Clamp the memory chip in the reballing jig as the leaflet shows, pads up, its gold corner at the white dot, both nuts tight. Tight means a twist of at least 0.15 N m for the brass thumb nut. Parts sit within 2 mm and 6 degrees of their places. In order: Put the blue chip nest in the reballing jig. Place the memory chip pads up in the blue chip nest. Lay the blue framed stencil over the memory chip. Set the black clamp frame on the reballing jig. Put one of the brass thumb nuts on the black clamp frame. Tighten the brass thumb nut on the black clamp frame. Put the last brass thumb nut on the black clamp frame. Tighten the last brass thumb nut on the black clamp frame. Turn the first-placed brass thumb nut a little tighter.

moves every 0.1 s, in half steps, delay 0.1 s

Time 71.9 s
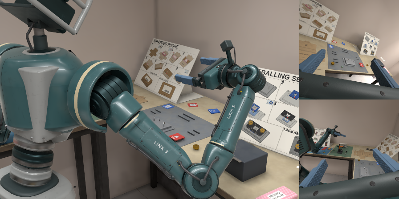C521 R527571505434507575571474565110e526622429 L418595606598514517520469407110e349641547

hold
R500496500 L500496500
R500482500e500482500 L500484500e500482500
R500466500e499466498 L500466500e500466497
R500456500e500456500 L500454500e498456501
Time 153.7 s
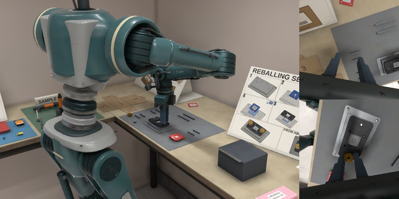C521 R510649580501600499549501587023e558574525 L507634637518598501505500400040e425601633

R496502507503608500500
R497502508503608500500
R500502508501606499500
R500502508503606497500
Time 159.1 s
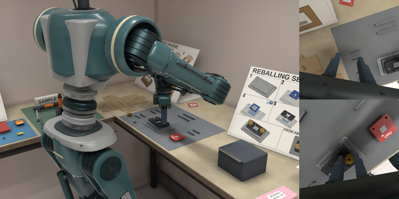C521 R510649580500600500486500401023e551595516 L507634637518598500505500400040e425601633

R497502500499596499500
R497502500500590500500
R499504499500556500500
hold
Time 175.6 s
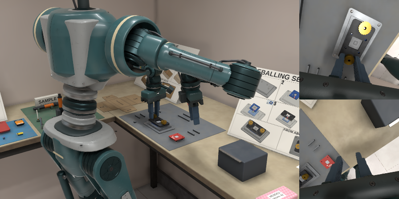C521 R537628533514599503517500401033e557568461 L501651595500600500421500439023e441583638

L501500501499610499500
L501500501499610499500
L501500501501608499500
L501500501501608499500
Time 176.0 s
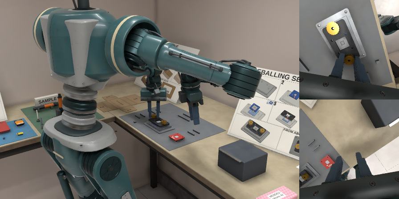C521 R537628533514599503517500401033e557568461 L501651595500600499401500517023e443577639

L501500501501608499500
L501500501500608500500
L500500500500608500500
L500500500500608500500
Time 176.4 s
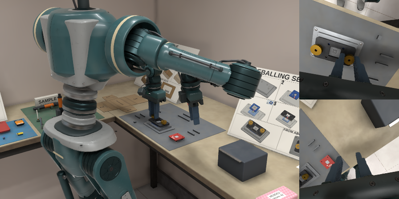C521 R537628533514599503517500401033e557568461 L501651595500600500455500589023e446571640

L500500500500608500500
L500500500500608500500
L499500501499600499500
L499500501499562499500
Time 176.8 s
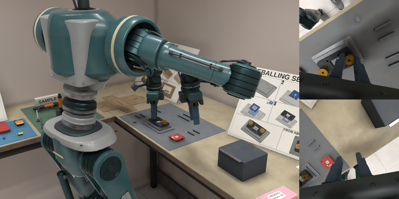C521 R537628533514599503517500401033e557568461 L501651595500600500526500597023e448568640

hold
hold
hold
L499500501500500500510
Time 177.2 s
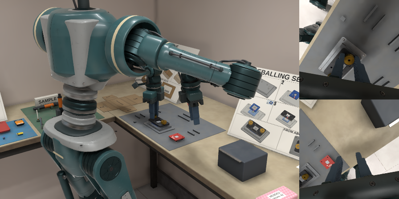C521 R537628533514599503517500401033e557568461 L501651595500600499551500586023e448567640

L499500501501492501507
L499500501501454501500
L501500499500414500500
L500500500500396500500
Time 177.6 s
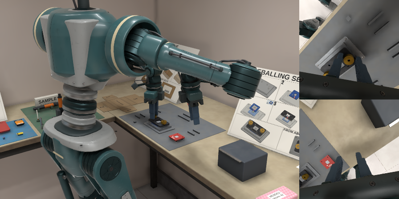C521 R537628533514599503517500401033e557568461 L501651595500600500529500596030e448567640

L500500500500392500500
L500502500500392500500
L500500500500392500500
L500500500500392500500
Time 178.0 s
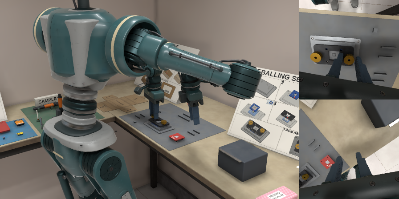C521 R537628533514599503517500401033e557568461 L501652595500600500449500586030e446572640

L501500499500392500500
L500500500500392500500
L500500500500392500500
L500500500500392500500
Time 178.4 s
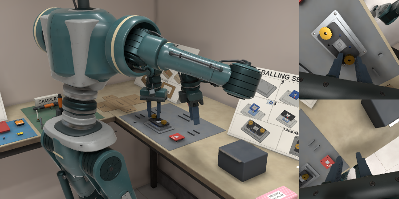C521 R537628533514599503517500401033e557568461 L501651595500600500401500511030e443578639

L500500500500392500500
L500500500500392500500
L500500500500392500500
L500500500500394500500
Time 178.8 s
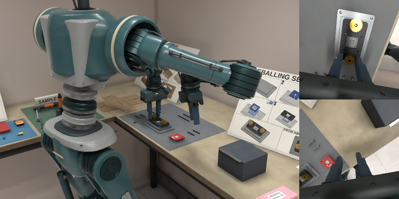C521 R537628533514599503517500401033e557568461 L501651595500600500419500442030e441582638

L500500500500394500500
L500500500500392500500
L500500500500392500500
L501500499500392500500
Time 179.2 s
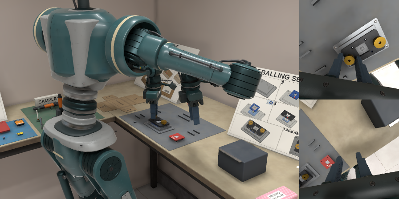C521 R537628533514599503517500401033e557568461 L501651595500600500488500401030e439588636

L501500499500392500500
L500500500500394500500
L500500500500394500500
L500500500500392500500
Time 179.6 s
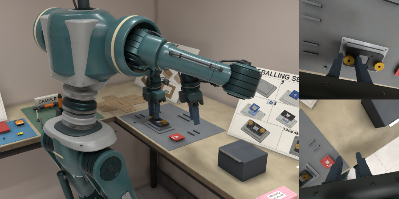C521 R537628533514599503517500401033e557568461 L501651595500600500565500424030e436594633

L500500500500392500500
L501500499500392500500
L503500500499392501500
L501500501499392501500
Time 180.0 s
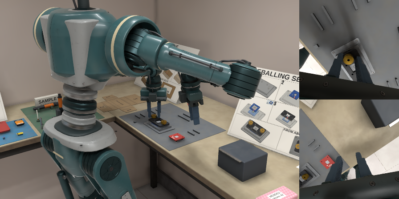C521 R537628533514599503517500401033e557568461 L501651595500600500600500497030e434601629

L500500500500400500500
L500500500500440500500
L500502500500480500500
hold
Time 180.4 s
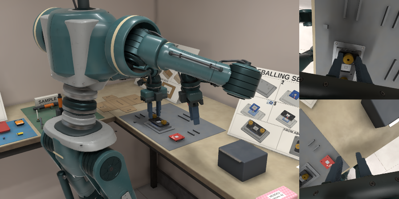C521 R537628533514599503517500401033e557568461 L501652595500600499585500553030e432607623

L500500500501502501490
hold
L500500500500500500500
hold
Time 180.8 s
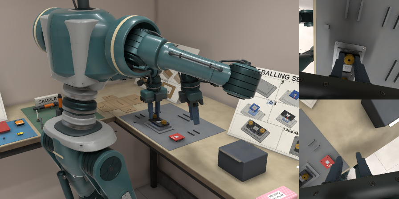C521 R537628533514599503517500401033e557568461 L501652595499600500585501552023e433607623

L503500503500508497500
L503500503501546499495
L501500501501586499500
L503500503501604499500
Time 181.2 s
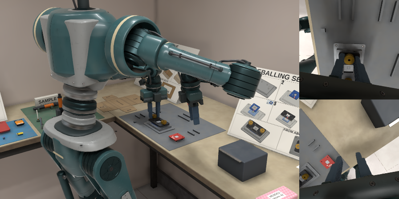C521 R537628533514599503517500401033e557568461 L501652595500600500595500531023e433606625

L503500503500610500500
L503500503501610499500
L503500503501610499500
L503500503500610497500
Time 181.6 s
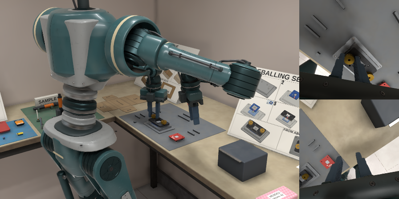C521 R537628533514599503517500401033e557568461 L501652595499600500587501451023e435599630

L503500503499608499500
L504500502501608499500
L504500502501610499500
L504500502500610497500
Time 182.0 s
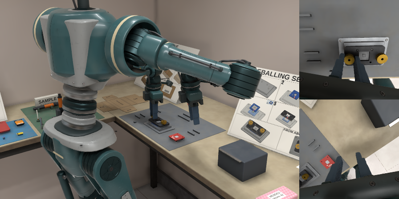C521 R537628533514599503517500401033e557568461 L501652595499600500513500401023e438590635

L504500502499610499500
L503500500499610499500
L503500500500608497500
L503500500500610497500
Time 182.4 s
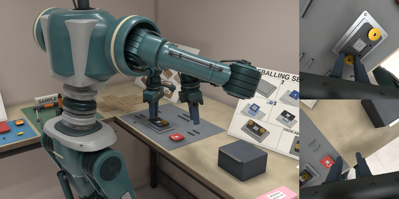C521 R537628533514599503517500401033e557568461 L501652595500600500443500418023e440586637

L503500500500610500500
L503500500500608500500
L501500499499608499500
L501500499499608499500
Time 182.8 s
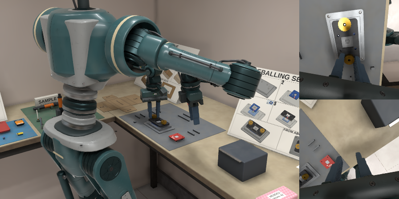C521 R537628533514599503517500401033e557568461 L501652595500600500401500486023e442580639

L501500499501608499500
L501500499501608499500
L500500500499608499500
L500500500499608499500
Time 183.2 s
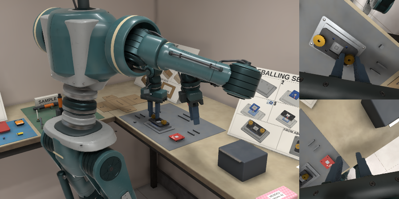C521 R537628533514599503517500401033e557568461 L501652595500600500430500571023e445573640

L500500500500608500500
L500500500500608500500
L500500500500608500500
L499500501500608500500
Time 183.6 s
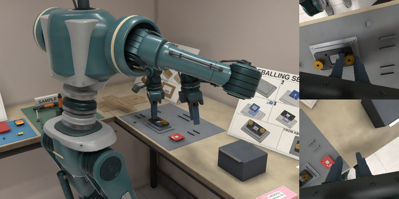C521 R537628533514599503517500401033e557568461 L501652595500600500495500600023e447570640

L499500501500600500500
L499500501500562500500
hold
hold
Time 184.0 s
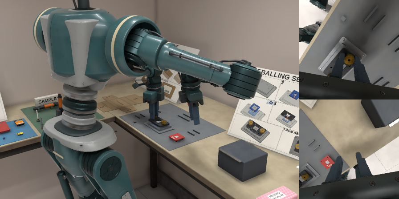C521 R537628533514599503517500401033e557568461 L501652595500600500551500586023e449567640

hold
L499500501500500500510
L499498501500492500507
L499498501500454500500
L500500500500412500500
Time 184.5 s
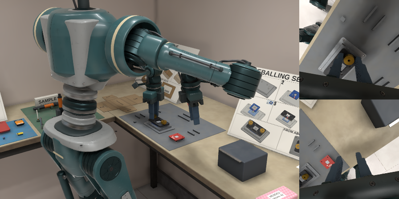C521 R537628533514599503517500401033e557568461 L501652595500600500550500587032e448566640

L500502500500396500500
L501500501500392500500
L500500500500392500500
L500500500501392501500
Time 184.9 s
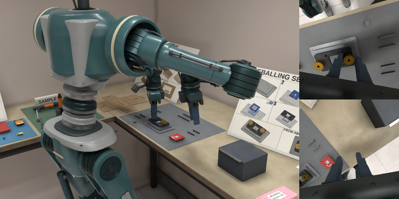C521 R537628533514599503517500401033e557568461 L501652595500600500478500598030e446570640

L501500499500392500500
L503500500500392500500
L499500499499394501500
L499500501500394500500
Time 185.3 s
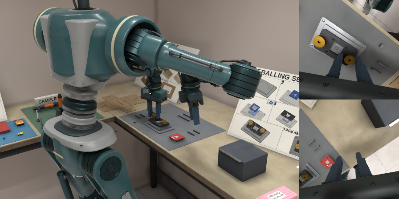C521 R537628533514599503517500401033e557568461 L501651595500600500413500550030e445575639

L499500501500392500500
L500500500500392500500
L501500499500392500500
L501500499500392500500
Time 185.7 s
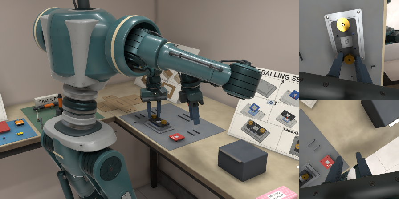C521 R537628533514599503517500401033e557568461 L501651595500600500405500470030e442580639

L500500500500392500500
L500500500500392500500
L500500500500392500500
L500500500500394500500
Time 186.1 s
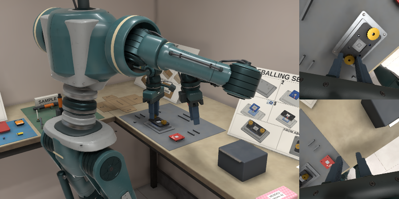C521 R537628533514599503517500401033e557568461 L501651595500600500468500405030e439588636

L500500500499394501500
L500500500500392500500
L500502500501392501500
L501500499500394500500
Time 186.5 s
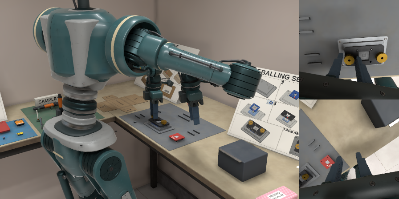C521 R537628533514599503517500401033e557568461 L501651595500600500548500412030e437594633

L501500499500392500500
L500500500500392500500
L500500500500392500500
L500500500499392501500
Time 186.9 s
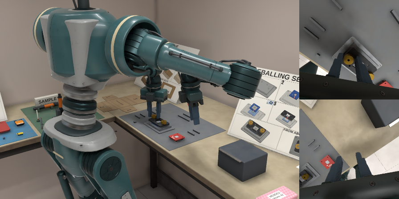C521 R537628533514599503517500401033e557568461 L501651595500600500597500476030e434601629

L500500500499394501500
L500500500500400500500
L500500500500438500500
hold
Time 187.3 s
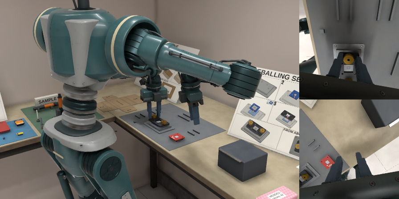C521 R537628533514599503517500401033e557568461 L501651595500600500590500544030e433606625

hold
L500502500500500500490
hold
hold
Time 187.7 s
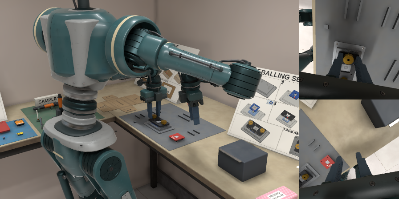C521 R537628533514599503517500401033e557568461 L501651595500600500585500552029e432607624

hold
L501500501500508500500
L503500500501546499495
L501500501501588499500
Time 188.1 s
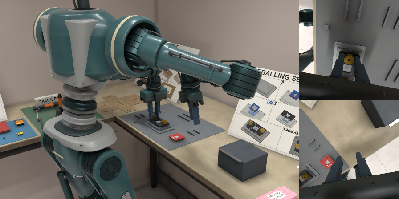C521 R537628533514599503517500401033e557568461 L501652595500600499589501546023e433605625

L501500501501604499500
L501500501501608499500
L501500501501608499500
L501500501501608499500
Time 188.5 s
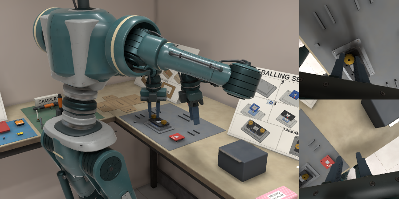C521 R537628533514599503517500401033e557568461 L501652595499600500598500479023e435600630

L501500501501608499500
L501500501499608499500
L501500501499608499500
L501500501501608499500
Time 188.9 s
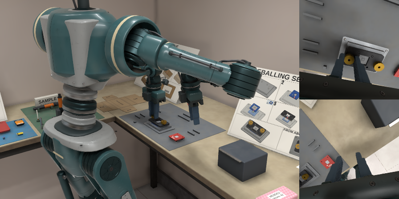C521 R537628533514599503517500401033e557568461 L501652595499600500551500414023e437593634

L501500501501608499500
L501500501500608500500
L501500501500608500500
L501500501500608497500
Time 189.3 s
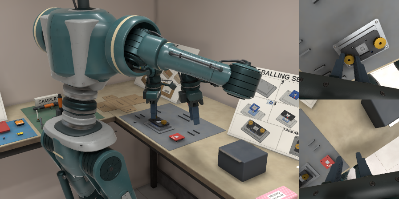C521 R537628533514599503517500401033e557568461 L501652595499600500471500404023e440587637

L501500501500608497500
L501500501500606500500
L501500501500606500500
L500500500501608499500
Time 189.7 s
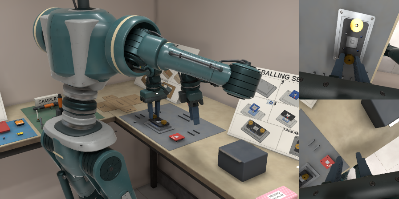C521 R537628533514599503517500401033e557568461 L501652595500600500406500466023e442580639

L500500500501608499500
L500500500500608500500
L500500500500608500500
L500500500500608500500
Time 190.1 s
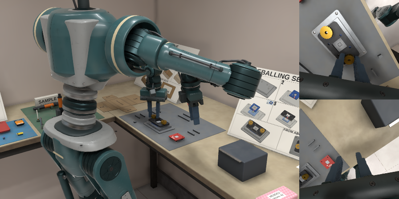C521 R537628533514599503517500401033e557568461 L501652595500600500407500537023e444576640

L500500500500608500500
L500500500501608499500
L500500500500608497500
L500500500500608500500
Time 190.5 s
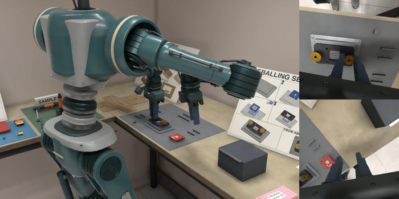C521 R537628533514599503517500401033e557568461 L501652595500600500465500594023e447571640

L500500500500608500500
L500500500500600500500
L500500500500562500500
L500500500500520500500
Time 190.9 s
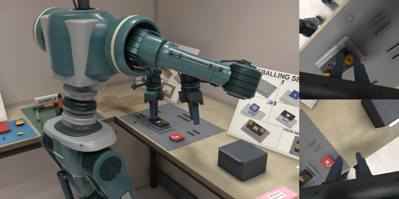C521 R537628533514599503517500401033e557568461 L501652595500600500548500588023e449566640

hold
hold
L500500500500500500510
L500500500500500500507
